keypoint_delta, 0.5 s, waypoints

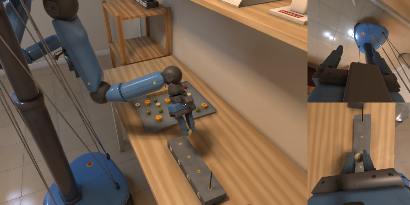R 111 639 664, 27 87 -41, -84 0 -54, 26. L -506 684 1246, 0 100 0, 60 0 -80, 94. Base. Camera 816, -2 60 80, 100 4 0

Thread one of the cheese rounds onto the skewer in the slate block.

R540497373495499494502499500 L500500500
